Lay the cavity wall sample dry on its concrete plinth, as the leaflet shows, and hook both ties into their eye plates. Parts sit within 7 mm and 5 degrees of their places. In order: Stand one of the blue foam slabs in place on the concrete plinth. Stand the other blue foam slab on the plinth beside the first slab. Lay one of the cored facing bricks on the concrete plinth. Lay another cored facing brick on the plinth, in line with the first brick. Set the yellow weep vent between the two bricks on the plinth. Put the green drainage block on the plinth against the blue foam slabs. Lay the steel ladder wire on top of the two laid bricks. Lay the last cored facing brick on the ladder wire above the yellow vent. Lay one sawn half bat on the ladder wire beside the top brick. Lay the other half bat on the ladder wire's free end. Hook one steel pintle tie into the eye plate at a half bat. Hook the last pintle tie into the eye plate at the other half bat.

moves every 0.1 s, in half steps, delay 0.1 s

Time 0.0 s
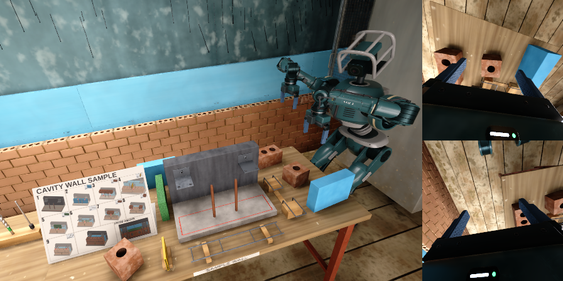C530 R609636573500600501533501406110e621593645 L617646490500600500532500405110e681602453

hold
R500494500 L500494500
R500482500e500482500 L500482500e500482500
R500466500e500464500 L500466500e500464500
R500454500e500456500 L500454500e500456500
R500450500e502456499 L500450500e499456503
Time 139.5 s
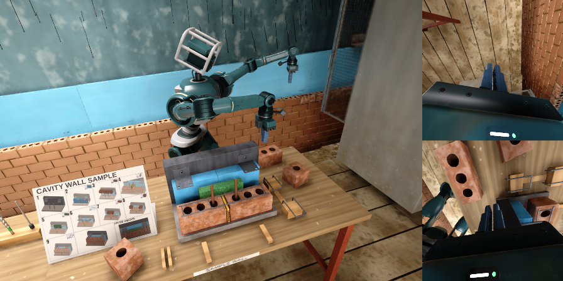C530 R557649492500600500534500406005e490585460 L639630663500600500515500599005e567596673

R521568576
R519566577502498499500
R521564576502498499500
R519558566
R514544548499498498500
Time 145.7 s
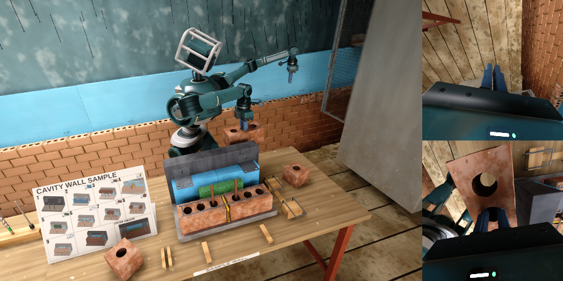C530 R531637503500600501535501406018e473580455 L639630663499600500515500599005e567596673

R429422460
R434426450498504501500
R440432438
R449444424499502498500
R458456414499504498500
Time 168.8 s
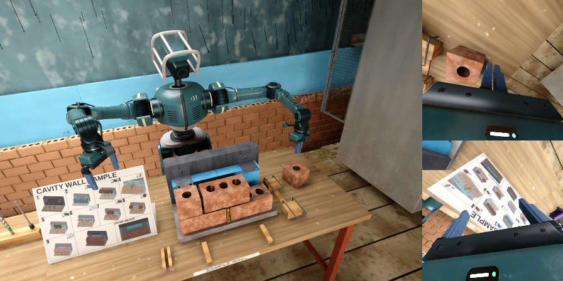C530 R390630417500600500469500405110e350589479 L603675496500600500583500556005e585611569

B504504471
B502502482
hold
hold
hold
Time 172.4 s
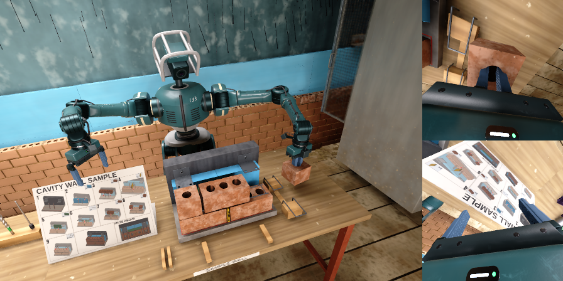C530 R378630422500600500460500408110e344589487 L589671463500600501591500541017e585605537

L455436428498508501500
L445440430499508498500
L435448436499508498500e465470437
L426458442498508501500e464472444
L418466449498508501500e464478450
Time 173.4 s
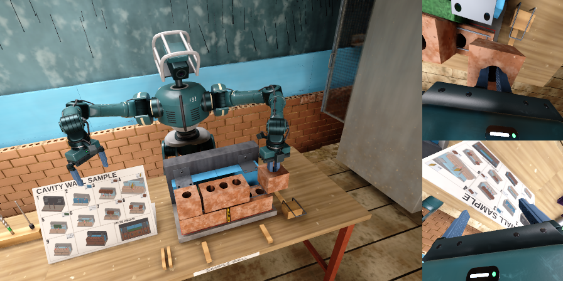C530 R378630422500600500460500408110e344589487 L551652432500600500596500528017e567594506

L471492493
hold
L501492502
hold
hold
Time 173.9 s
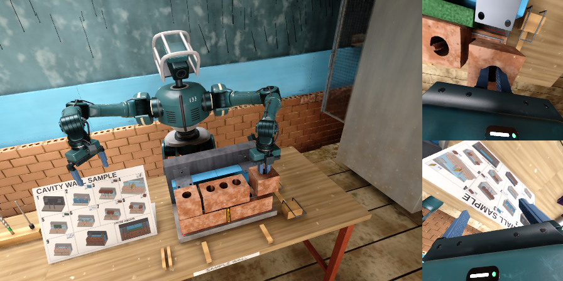C530 R378630422500600500460500408110e344589487 L543652430500600500597500526017e564594503

hold
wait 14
L492502506
L484512513
L482518514
L485518511e502496506
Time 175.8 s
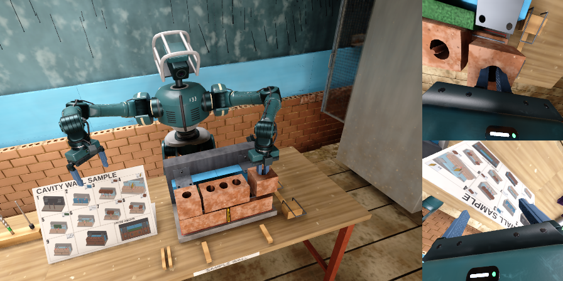C530 R378630422500600500460500408110e344589487 L542654432500600500597500526017e565595503

L490516508e502498504
L493512505
L495512504
L495510504
L497504503
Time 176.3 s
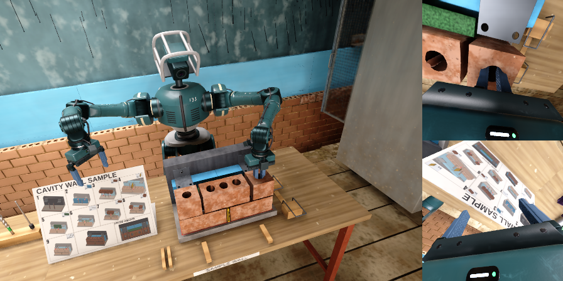C530 R378630422500600500460500408110e344589487 L539661434500600500597500526017e566596503

L499502503
hold
hold
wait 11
L499502503500500500492
hold
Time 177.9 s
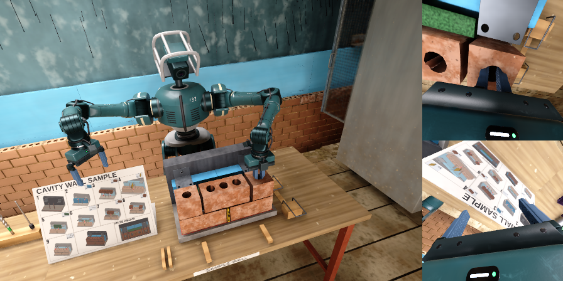C530 R378630422500600500460500408110e344589487 L539661434500600500597500526017e566596503

hold
L501502502
L501498502
L501478502
L503458501
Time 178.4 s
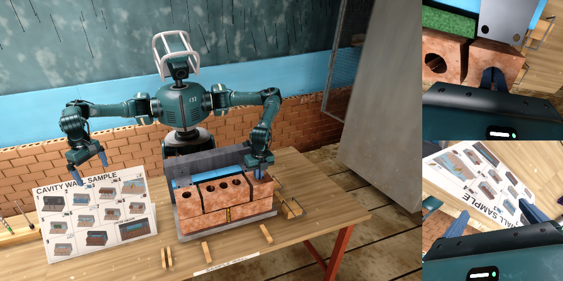C530 R378630422500600500460500408110e344589487 L539661434500600500597500526007e566596503

L506442504500500500503
L516438513500500500503
L542460534500500500497e528484541
L569486556500500500540e545496561
L582498563500498500540e550506573
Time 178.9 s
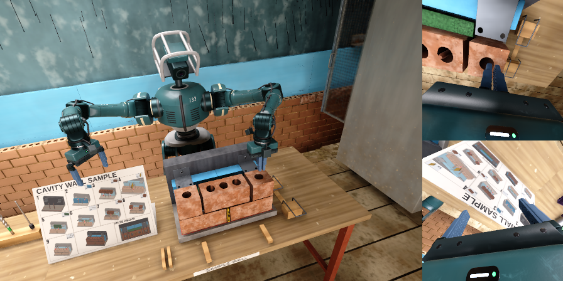C530 R378630422500600500460500408110e344589487 L544648438500600500597500526004e569592509

L580506562500498500540
L571526557502500499540
L560550546502500499540
L540578529502500499540
L521596515
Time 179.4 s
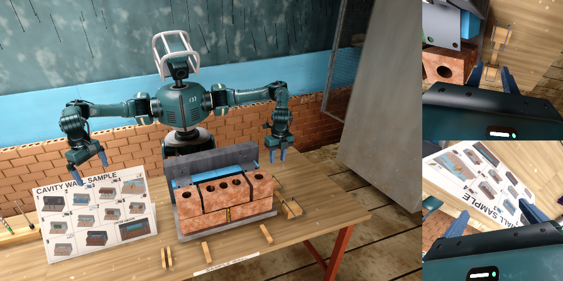C530 R378630422500600500460500408110e344589487 L564653454500600499596500527044e581597527

L509600507
L503596503e500524489
L500580500e497514488
L500554500
L500528500
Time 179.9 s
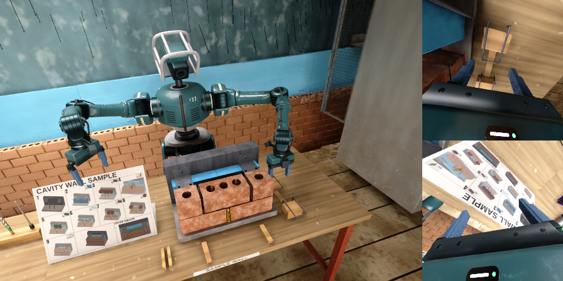C530 R378630422500600500460500408110e344589487 L567679456500600500596500527075e582604527

hold
hold
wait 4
L501500502
L503500501
hold
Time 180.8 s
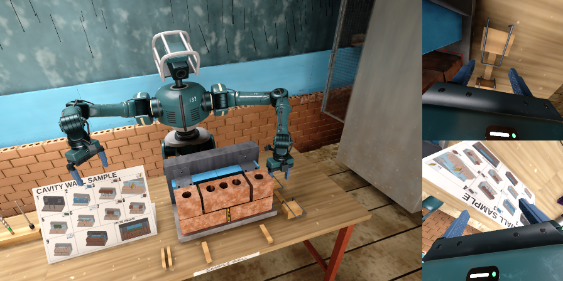C530 R378630422500600500460500408110e344589487 L567682456500600500596500527075e582605526

hold
L498502501
L496518502
L494534500
L496538500
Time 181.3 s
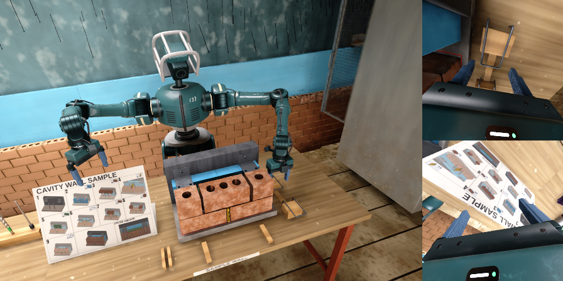C530 R378630422500600500460500408110e344589487 L567685456500600500596500527075e582606526

L498534501
L500528500
L500520500
L500510500
hold
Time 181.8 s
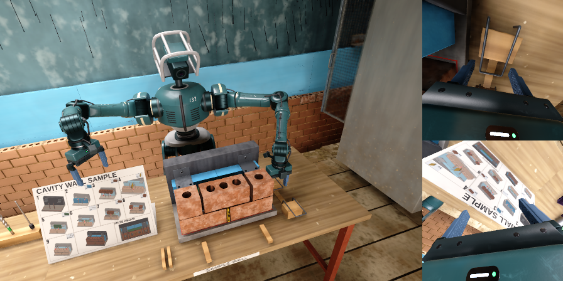C530 R378630422500600500460500408110e344589487 L566693456500600500596500527075e581609524

L500500500
L500500500500502500460
L500500500500502500460
L500500500500500500460
L500500500500500500460
L500500500500500500460
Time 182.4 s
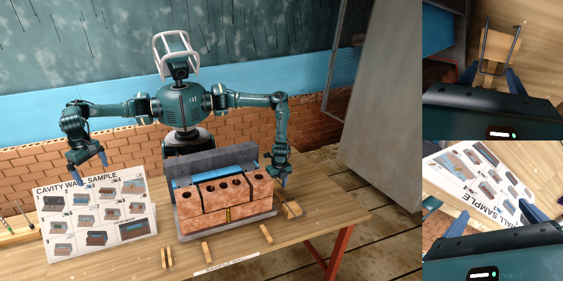C530 R378630422500600500460500408110e344589487 L566693456500600500597500526057e581609524

L500500500500500500490
L500500500500500500490
L500500500500500500490
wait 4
L500474500
L500444500
L499422498e504474514
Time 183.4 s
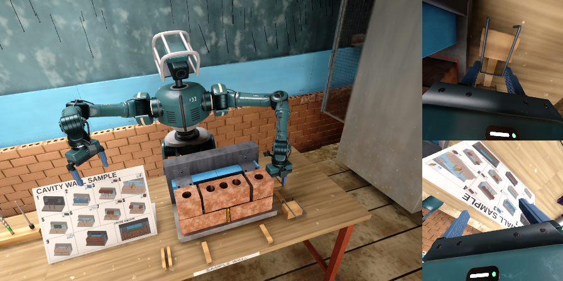C530 R378630422500600500460500408110e344589487 L567689456500600500597500526054e581608525

L498410494e501466513
L496406484
L494408474
L490412461
L486418452
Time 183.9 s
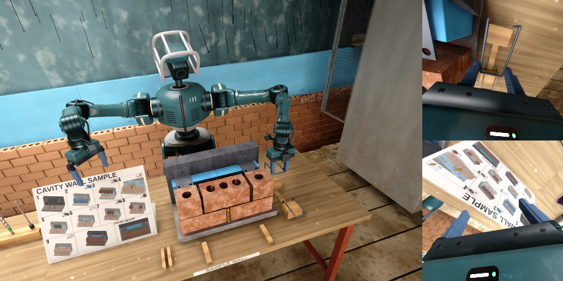C530 R378630422500600500460500408110e344589487 L565664452500600500597500526054e581601526

L485420448
L486420445e463464448
L481422445e458460450
L473430446
L455448449
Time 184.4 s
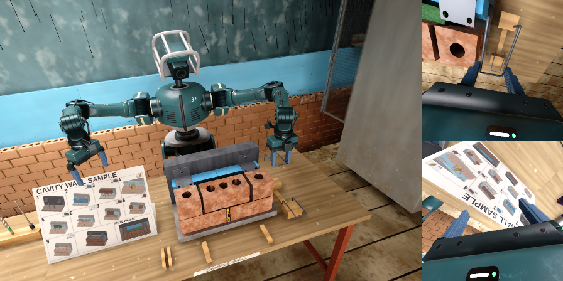C530 R378630422500600500460500408110e344589487 L561642437500600500597500526054e572592513

L438472454500500500500
L428512473
L427542491
L442548500e495508493
L460538503e498506496
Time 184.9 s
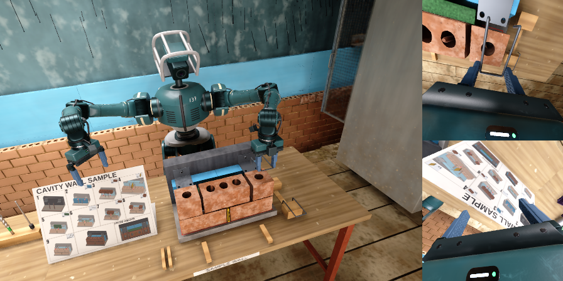C530 R378630422500600500460500408110e344589487 L545641429501600500597499526054e562590502

L480520504e502506499
L494506502e501500502
hold
hold
hold
hold
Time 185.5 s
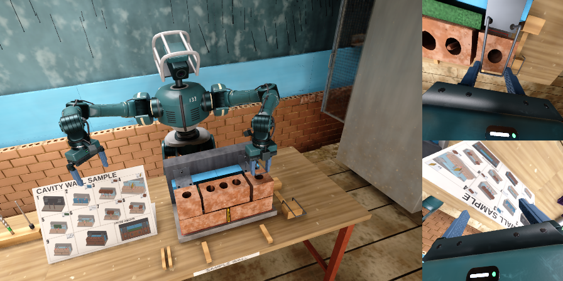C530 R378630422500600500460500408110e344589487 L540646430500600500597500526054e562590501

hold
L500506500
L500512500
L500516500
L500516500
L500516500
L502516499
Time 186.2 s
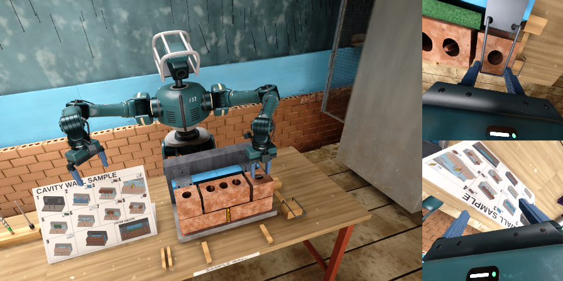C530 R378630422500600500460500408110e344589487 L539650430500600500597500526054e562592501

L502518499498500501500
L500518500
L500512500
hold
hold
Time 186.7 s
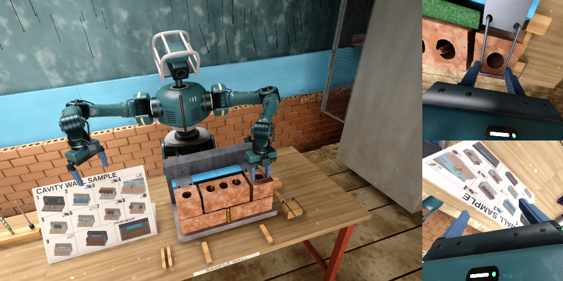C530 R378630422500600500460500408110e344589487 L540654430500600499597500526054e563594501

hold
L498498501500500500512
hold
L500500500
hold
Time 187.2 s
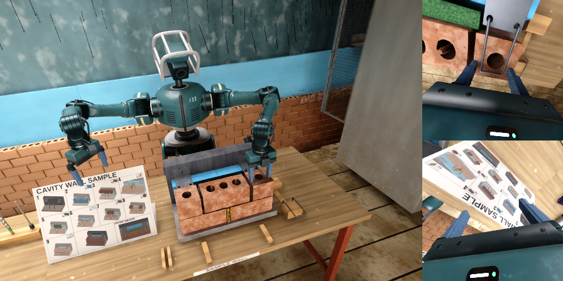C530 R378630422500600500460500408110e344589487 L539654430500600499597500526066e563594501

L500488500
L500464500
L515452509500498500500
L545458525500494500500e521480530
L573472539500490500500
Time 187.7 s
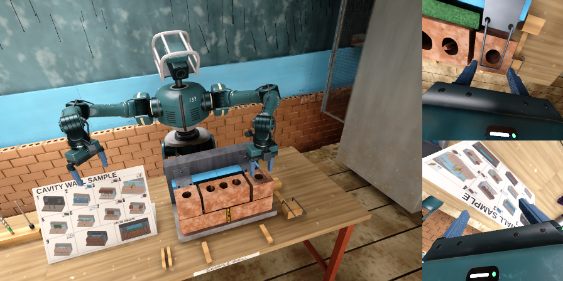C530 R378630422500600500460500408110e344589487 L542646431500600499596500527066e563592502

L585490547502488499500
L591500551502486499510
L592500550500486500500
L592502550500488500500e535508559
L590508549500488500500
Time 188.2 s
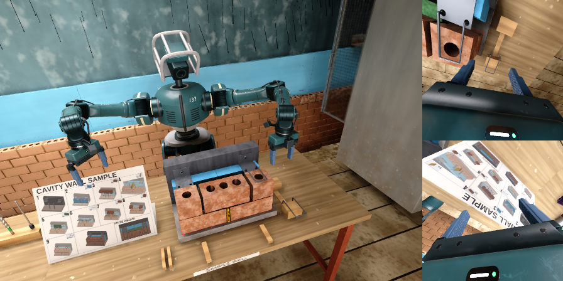C530 R378630422500600500460500408110e344589487 L566644444500600499592500539076e575593517

L590514549502486499500
L592520549502486499500
L589528548500486500500
L587536548500486500500
L582544546502486499500
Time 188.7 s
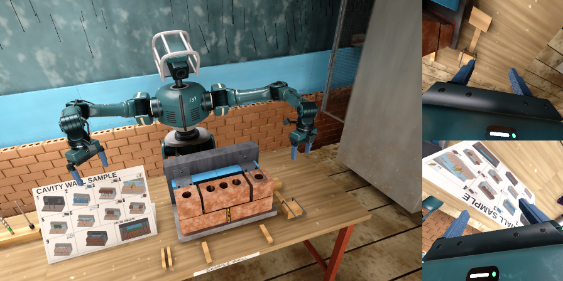C530 R378630422500600500460500408110e344589487 L591650458500600499586501550076e582598531

L579552545502486499500e510516528
L578556541500488500500
L575556540499488498500
L576558542499486498500
L575558540500486500500
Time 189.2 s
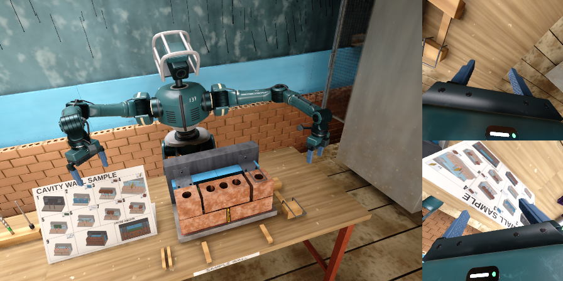C530 R378630422500600500460500408110e344589487 L611663469500600500580500560076e585604539

L573560541500488500500
L573560539499488498500
L565552536499488498500
L550538527500492500500
L530522516500496500500
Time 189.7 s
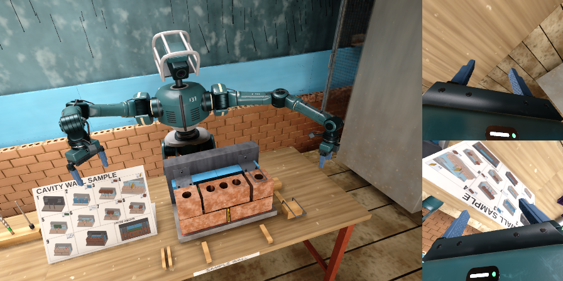C530 R378630422500600500460500408110e344589487 L631679480500600500572500569076e585610538

L511508506
hold
L500500500
hold
B499500497
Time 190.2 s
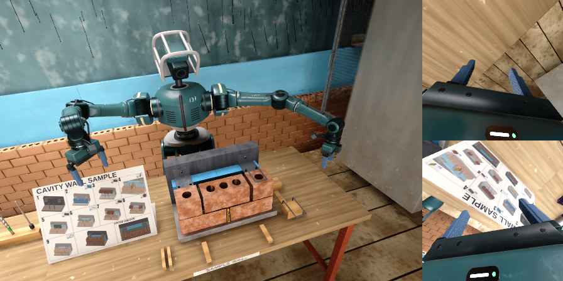C530 R378630422500600500460500408110e344589487 L635682482500600500571500571076e585611535

B497501487
B494503473
B491504459
B488505447
B486506438
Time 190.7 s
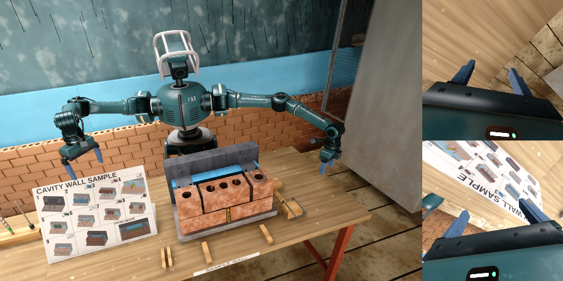C530 R366630433500600500452500413110e339589498 L628682467500600500577500563076e583611528

B485507433
B485507430
B485507430
B485507433
B486506439
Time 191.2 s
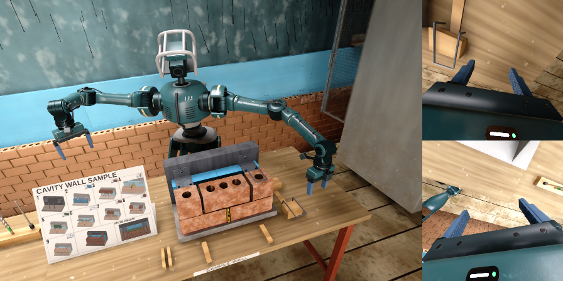C530 R339630468500600500430500428110e331589537 L601682433500600500591500541076e574611503

B489505447
B491504458
B494502471
B497501486
hold
